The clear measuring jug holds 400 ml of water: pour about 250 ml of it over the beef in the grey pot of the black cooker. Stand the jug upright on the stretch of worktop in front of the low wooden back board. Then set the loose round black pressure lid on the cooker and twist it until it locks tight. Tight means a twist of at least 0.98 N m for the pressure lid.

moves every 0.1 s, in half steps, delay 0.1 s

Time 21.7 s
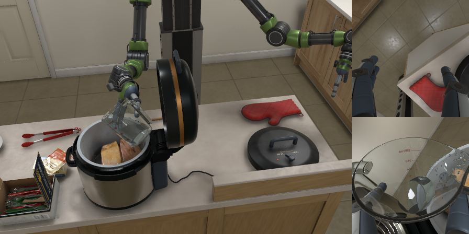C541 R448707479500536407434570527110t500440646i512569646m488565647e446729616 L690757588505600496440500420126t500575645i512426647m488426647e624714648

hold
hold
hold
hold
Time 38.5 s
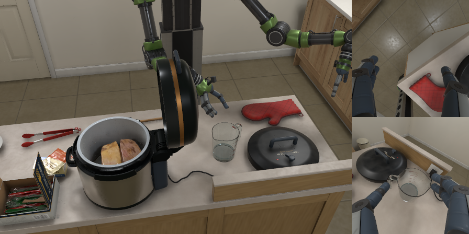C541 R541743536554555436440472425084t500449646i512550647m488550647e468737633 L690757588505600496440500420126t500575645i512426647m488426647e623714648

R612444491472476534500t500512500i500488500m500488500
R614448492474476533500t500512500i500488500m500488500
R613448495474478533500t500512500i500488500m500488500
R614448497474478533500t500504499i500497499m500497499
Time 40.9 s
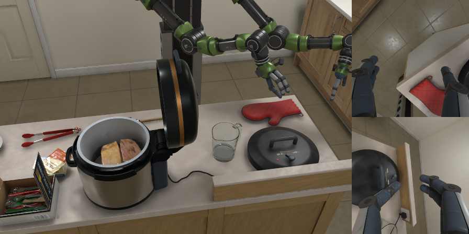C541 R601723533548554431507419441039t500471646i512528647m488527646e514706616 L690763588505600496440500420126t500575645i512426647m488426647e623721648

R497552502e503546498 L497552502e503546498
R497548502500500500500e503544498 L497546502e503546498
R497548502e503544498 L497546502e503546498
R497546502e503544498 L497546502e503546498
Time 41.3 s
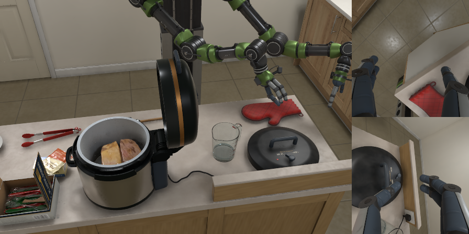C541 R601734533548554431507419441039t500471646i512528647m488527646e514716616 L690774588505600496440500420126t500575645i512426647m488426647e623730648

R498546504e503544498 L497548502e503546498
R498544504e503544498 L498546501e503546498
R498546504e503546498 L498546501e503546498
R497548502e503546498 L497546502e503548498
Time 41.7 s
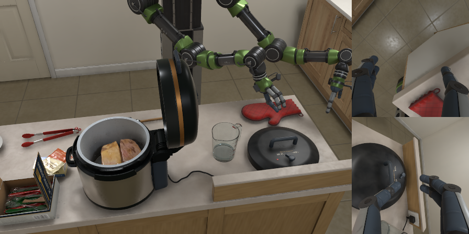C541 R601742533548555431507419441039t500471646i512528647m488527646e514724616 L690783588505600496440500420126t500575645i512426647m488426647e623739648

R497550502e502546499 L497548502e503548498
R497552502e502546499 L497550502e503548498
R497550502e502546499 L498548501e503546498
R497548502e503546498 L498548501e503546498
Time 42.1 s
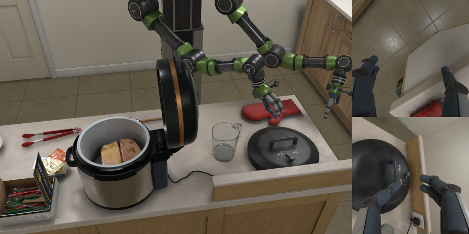C541 R601752533548554431507419441039t500471646i512528647m488527646e514734616 L690792588505600496440500420126t500575645i512426647m488426647e623748648

R497546502e503546498 L497548502e503546498
R497546502e503546498 L497548502e503546498
R497546502e503544498 L497544502e503546498
R497540502e503542498 L497538502e505544497
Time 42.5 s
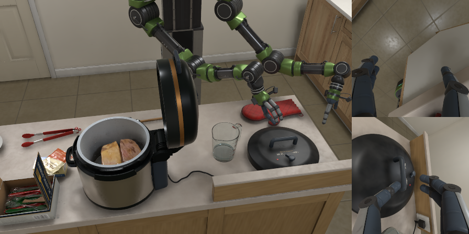C541 R601760533548554431507419441039t500471646i512528647m488527646e514743616 L690801588505600496440500420126t500575645i512426647m488426647e623757648

R497528502e505532497 L498526501e505536497
L498514501e505520497
hold
R497500502
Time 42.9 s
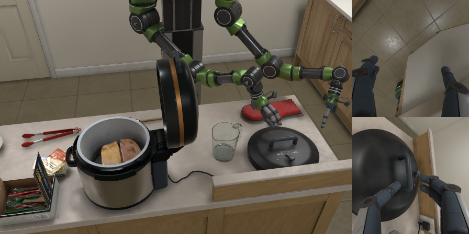C541 R601766533548555431507419441039t500471646i512528647m488527646e514749615 L690806587506600496440500420126t500575645i512426647m488426647e623764648

hold
hold
hold
R502504496t500502500i500498500m500498500
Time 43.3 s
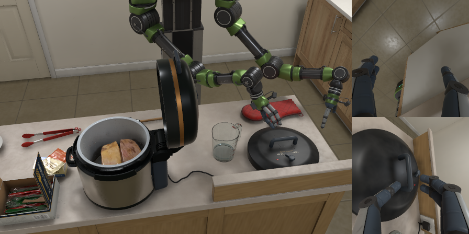C541 R601766533548554431507419441039t500471646i512528647m488527646e514750615 L690806588505600496440500420126t500575645i512426647m488426647e623765647

R508510490t500505499i500496499m500497500
R515518480t500502500i500498500m500499500
R522526473
R528530464
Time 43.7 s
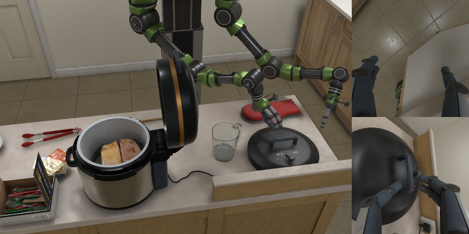C541 R603768531548555431507419441034t500474645i512525647m488525646e515747614 L690807587505600496440500420126t500575645i512426647m488426647e623765647

R529534461498498501500
R527530465
R520524472
R512514482
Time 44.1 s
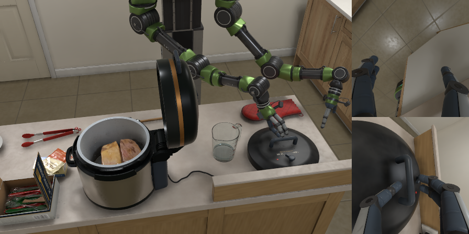C541 R608774524548554431508419442035t500473645i512526647m488526646e518736610 L690807587505600496440500420126t500575645i512426647m488426647e623765647

R503508491
R498502497
hold
hold
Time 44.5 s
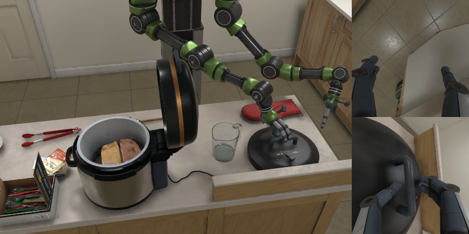C541 R611777520548554431508419442035t500473645i512526647m488526646e521721607 L690807587505600496440500420126t500575645i512426647m488426647e623765648

hold
hold
Rt500504500i500495500m500496500
Rt500505500i500494500
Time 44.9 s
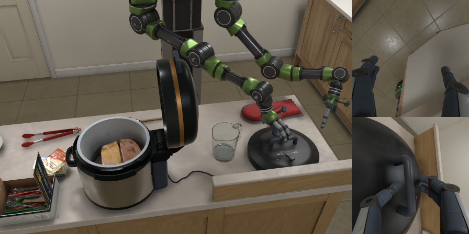C541 R611777520548554431508419442035t500473645i512526647m488526646e522718607 L690807587505600496440500420126t500575645i512426647m488426647e623765648

Rt500505500m500496500
Rt500505500i500494499m500496500
Rt500505500i500494500m500496500
Rt500505500i500494500m500496500
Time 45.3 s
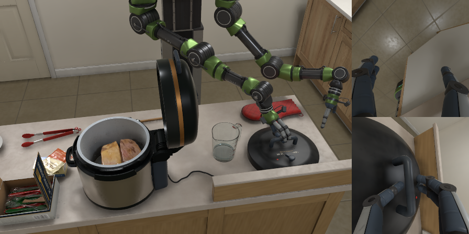C541 R611777520548554431508419442025t500479645i512520647m488522646e522718607 L690807587505600496440500420126t500575645i512426647m488426647e623765648

Rt500505500i500495500m500496500
Rt500501500i500494500m500496500
Rt500499500i500494500m500496500
Ri500499500m500496501
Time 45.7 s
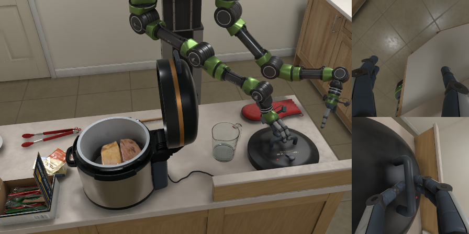C541 R611777520548554431508419442016t500483646i512514647m488517646e522718607 L690807587505600496440500420126t500575645i512426647m488426647e623765648

Rm500496500
Ri500501499m500495500
Rm500494500
Rm500495500
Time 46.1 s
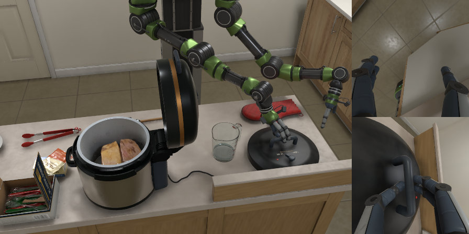C541 R611777520548554431508419442015t500481646i512514647m488513647e522718607 L690807587505600496440500420126t500575645i512426647m488426647e623765648

Rm500495500
Rm500494500
Rt500512495i500490496m500491496
Rt500522490i500483493m500484492
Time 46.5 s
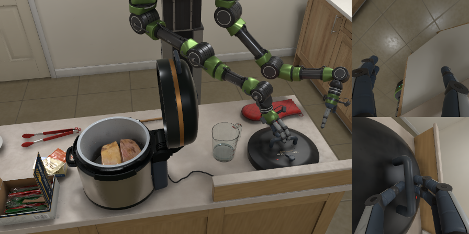C541 R611777520548554431508419442013t500481646i512514647m488508647e522718607 L690807587505600496440500420126t500575645i512426647m488426647e623765648

Rt500520491
Rt500521490i500483493m500485492
Ri500482492m500485492
R493494507t500522490i500481492m500484492
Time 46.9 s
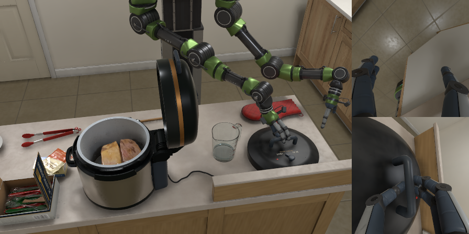C541 R611777520548554431508419442007t500485644i512512646m488505646e522718607 L690807587505600496440500420126t500575645i512426647m488426647e623765648

Rt500522489m500484491
Ri500481491
Rt500523488i500480491m500484491e497504502
R493488507t500525487i500479490m500482490
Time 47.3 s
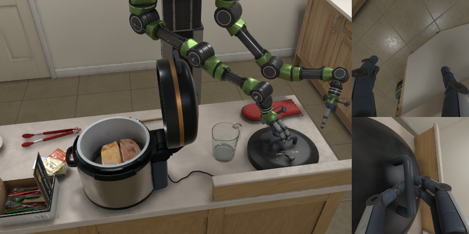C541 R611777520548554431508419442006t500485644i512512646m488505645e522718606 L690807587505600496440500420126t500575645i512426647m488426647e623765648

R494482509t500527485i500477489m500481489
R496472515t500529484i500476488m500480488
R496462522
R497454531m500481489
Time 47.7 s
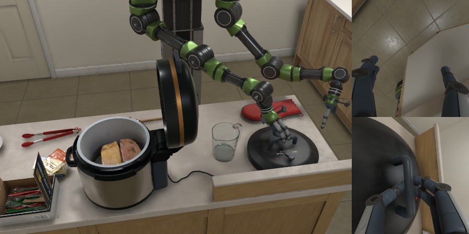C541 R611777520548555431508419441005t500485644i512511645m488504645e521723607 L690807587505600496440500420126t500575645i512426647m488426647e623765648

R499456534
R501454533 L496496505
R501464526
R497476517
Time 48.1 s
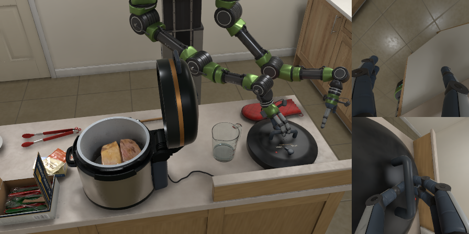C541 R611771525548555431508419441005t500485644i512511645m488503645e521732611 L690807587505600496440500420126t500575645i512426647m488426647e623765648

Rm500483490
hold
R495490503499500498500
hold
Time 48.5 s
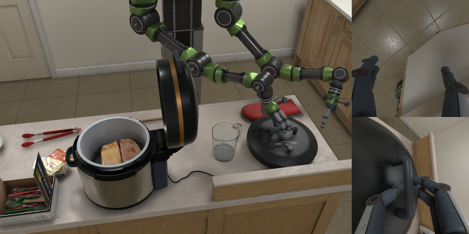C541 R612769527548555431508419441004t500485644i512510645m488502644e520734612 L690807587505600496440500420126t500575645i512426647m488426647e623765648

Rt500529483m500486492
R496486505e503484498 L497492502e503488498
R495478506e503474498 L497484502e503480498
R495468506e503464498 L497472502e503470498
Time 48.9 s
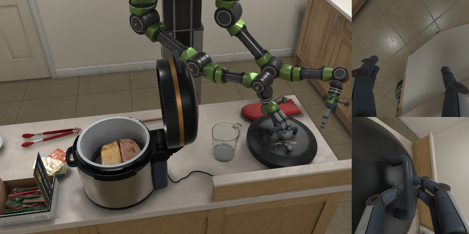C541 R612769527548554431508419442003t500485644i512510645m488501644e520734612 L690807587505600496440500420126t500575645i512426647m488426647e623765648

R495456506e503454498 L497462502e503460498
R495448506e503444498 L496452505e503452498
R495438506m500488494e503436498 L496442505e505444497
R495430506e505432497 L498434504e505440497
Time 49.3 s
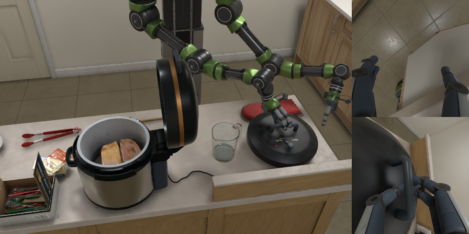C541 R612763527548554431508419442002t500486644i512510645m488501643e520729612 L690801587505600496440500420126t500575645i512426647m488426647e623759648

R495428506e505432497 L497432502e507440495
R493432505e505434497 L497438502e505442497
R493438505e503434498 L497442502e504442495
R493440505e503434498 L497444502e503442498
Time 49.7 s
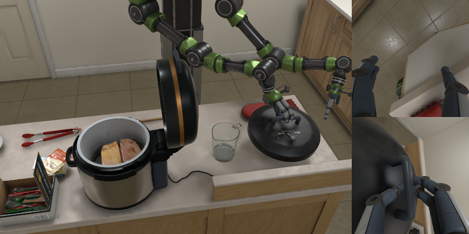C541 R612752527548554431507419442002t500486643i512510645m488500644e520719612 L690790588505600496440500420126t500575645i512426647m488426647e623750648

R495440506e503434498 L497444502e503442498
R495438506i500477488m500489494e503434498 L497444502e505442497
R495442506e503436498 L495446503e503442498
R495440506e503434498 L495444503e505442497
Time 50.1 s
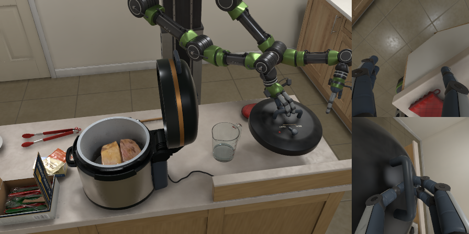C541 R612743527548554431507419442002t500486643i512510645m488500644e520710611 L690781587505600496440500420126t500575645i512426647m488426647e623741648

R495438506e503434498 L495442503e505442497
R495438506e503434498 L498444504e505442497
R495438506e503434498 L498444504e505442497
R495438506e503434498 L498442504e505442497
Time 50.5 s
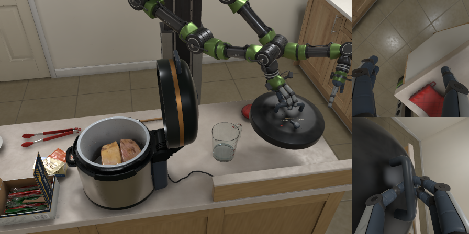C541 R612734527548554431507419442002t500486643i512509645m488500644e520701612 L690772587505600496440500420126t500575645i512426647m488426647e623731648

R495440506e503436498 L497444502e505442497
R495440506i500477487m500490495e503436498 L495444503e505442497
R493440505e503434498 L495446503e505442497
R493440505e503434498 L495446503e505442497
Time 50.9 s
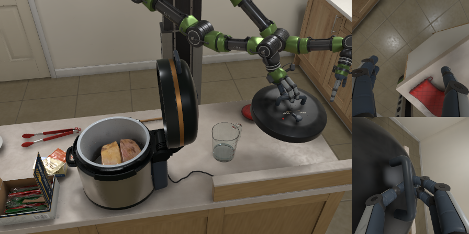C541 R612725527548554431507419442002t500486643i512509645m488500644e520692612 L690763587505600496440500420126t500575645i512426647m488426647e623722648

R493440505e503434498 L497444502e505442497
R493442507e503436498 L497446502e505442497
R493440507e503434498 L496444505e505442497
R493440507e503434498 L496444505e505440497
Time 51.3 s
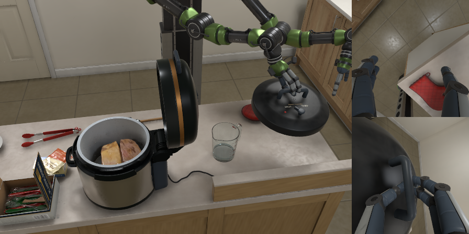C541 R612716526548554431507419442001t500486643i512509644m488500644e520682611 L690753587505600496440500420126t500575645i512426647m488426647e623713648

R495436506e505432497 L496442505e505440497
R495440506e505432497 L495444503e505442497
R495446506m500492496e505434497 L495450503e504442495
R495456506e503440498 L495460503e502448496
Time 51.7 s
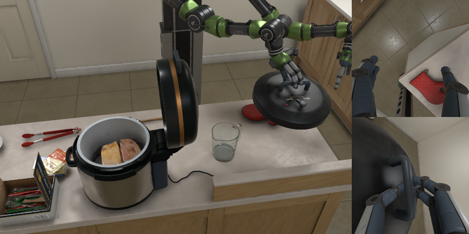C541 R612706526548554431507419442001t500486643i512509644m488500644e520673612 L690744587505600496440500420126t500575645i512426647m488426647e623704648

R493466507e503452498 L497472502e503460498
L495484503
hold
hold
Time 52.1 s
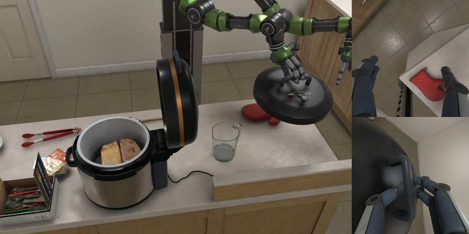C541 R612702527548554431508419442001t500486643i512509644m488500644e520667612 L690739587506600496440500420126t500575645i512426647m488426647e623697648

hold
R482492510
R468498517499502498500
R443510530497502499500 L496494505
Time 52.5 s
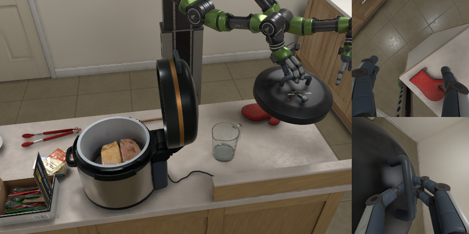C541 R612701527548554431507419442001t500486643i512509644m488500644e520668612 L690739587505600496440500420126t500575645i512426647m488426647e623697648

R422516539496502498500
R397522549494502499500
R382526554493502497500
R374528560493500497500
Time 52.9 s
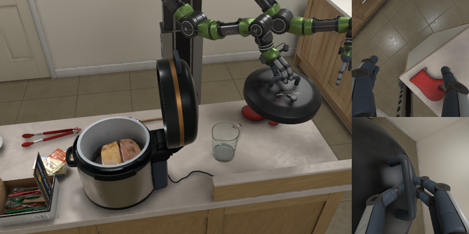C541 R600705532548552430506418443000t500487643i512509644m488500644e512686617 L690739587505600496440500420126t500575645i512426647m488426647e623697648

R371528559494500495500t500522488i500485493m500485491
R370530555494498495500m500484490
R370530551494498495500
R369528546493500497500t500521488i500488494
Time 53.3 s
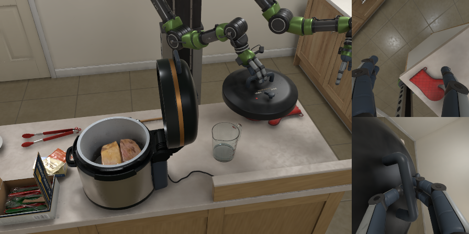C541 R578712541549549428504416446000t500493641i512499641m488497642e496707627 L690739588505600496440500420126t500575645i512426647m488426647e623697648

R367524543493502497500t500522487
R365520540495504496500i500488493
R362518539495504496500m500485491
R361514537495504496500
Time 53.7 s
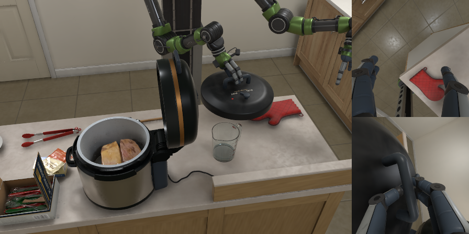C541 R556718548550545426502414449000t500493641i512499642m488497642e479719639 L690739587505600496440500420126t500575645i512426647m488426647e623697648

R361510537495504496500t500522487
R362506536496506498500
R363502538496506498500
R363500538497508499500
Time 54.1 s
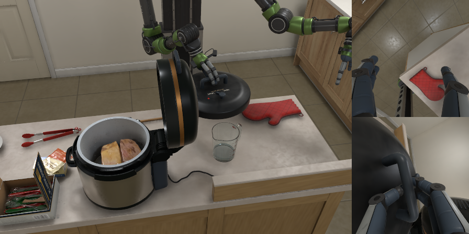C541 R532721554549542424499413452000t500493641i512499642m488496642e464726652 L690739588505600496440500420126t500575645i512426647m488426647e623697648

R362498539497508499500i500487493
R363494541497508499500
R363492541499506498500
R363490541499506498500t500523487
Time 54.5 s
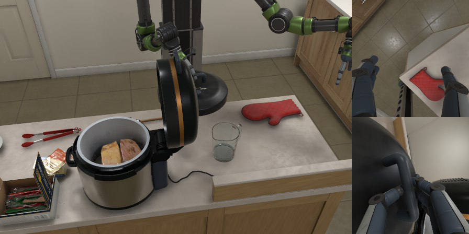C541 R508721561546540421497412453000t500493641i512498642m488496642e455728666 L690739587505600496440500420126t500575645i512426647m488426647e623697648

R362488536498508501500
R363484531496510501500
R363480524496510501500t500523486i500487492m500485490
R363474512493514500500
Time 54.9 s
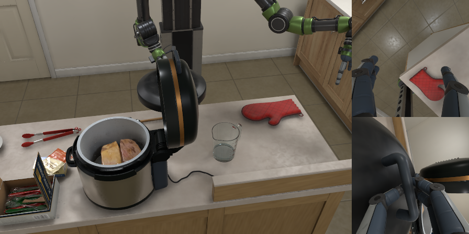C541 R484720567543540419495411454000t500493642i512498642m488496643e453728677 L690739588505600496440500420126t500575645i512426647m488426647e624697648

R364470499491518501500
R367466482489522502500
R371464467489524502500
R377462448491524501500
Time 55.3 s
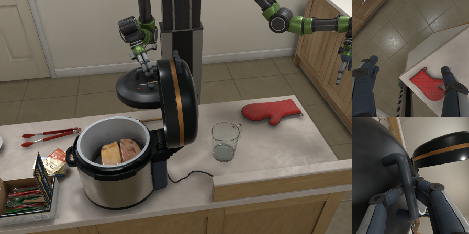C541 R461716567535536414492409459000t500493641i512498642m488496642e455728678 L690739588505600496440500420126t500575645i512426647m488426647e624697648

R386462433491524501500
R401466415494520502500
R413470402496514501500
R430476388500506500500
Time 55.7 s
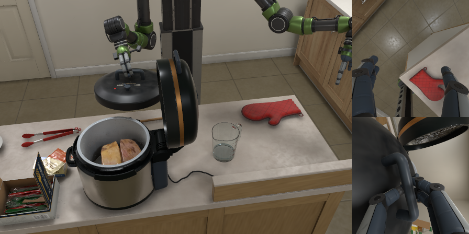C541 R441711555523532408487407465000t500493641i512498642m488496642e452728665 L690739587505600496440500420126t500575645i512426647m488426647e624697648

R443480379503498498500
R461484372506488498500
R473486368509480499500
R486488364509472499500
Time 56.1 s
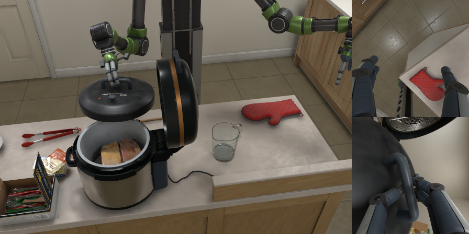C541 R430708534523533408487408464000t500493641i512498642m488496642e442724644 L689739587506600496440500420126t500575645i512426647m488426647e624697648

R495488362509468499500
R503492362509466499500
R506494367509466499500
R509498379509468499500
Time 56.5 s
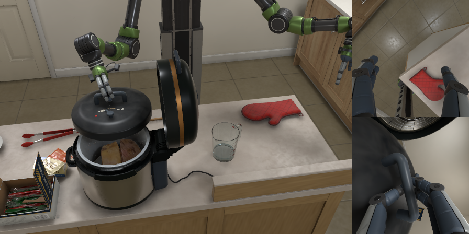C541 R428708509539537416493410457000t500493641i512498642m488496642e433712620 L689739587506600496440500420126t500575645i512426647m488426647e624697648

R511500396507474500500
R510500423506482501500
R508498448504488502500
R506496477
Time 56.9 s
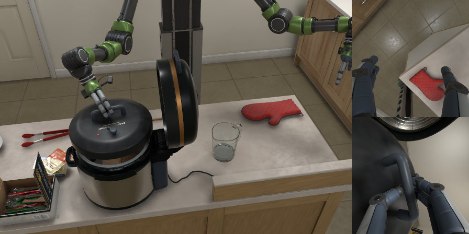C541 R430710490553541426500412452000t500493641i512498642m488496642e429695602 L689739587506600496440500420126t500575645i512426647m488426647e623697648

hold
Rt500523486
hold
R501492504
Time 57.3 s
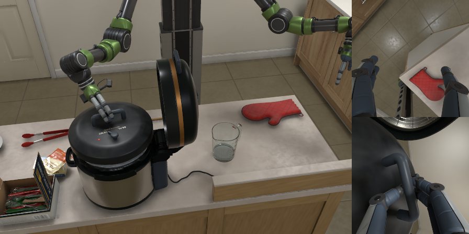C541 R431710486555542427502413452000t500493641i512498642m488496642e428691598 L689739587506600496440500420126t500575645i512426647m488426647e623697648

hold
R500496500
R500498500
R499502498
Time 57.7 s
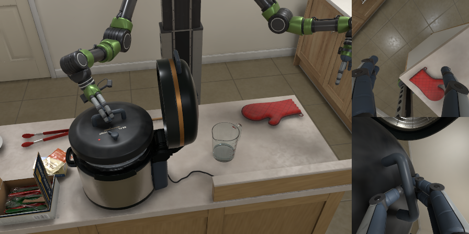C541 R431710486555542427502413452000t500493641i512498642m488496642e428691598 L689739587506600496440500420126t500575645i512426647m488426647e623697648

R501502497499500498500
R501502497
R501502497
R500502500
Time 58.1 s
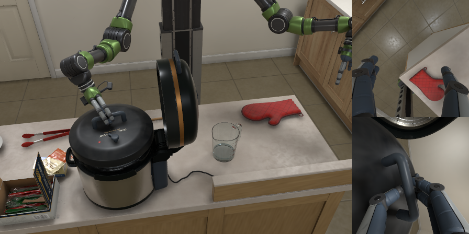C541 R431712484555541427502412452000t500493641i512498642m488496642e428690598 L689739587506600496440500420126t500575645i512426647m488426647e623697648

R499504503
R499506506
R498508508
R497506507
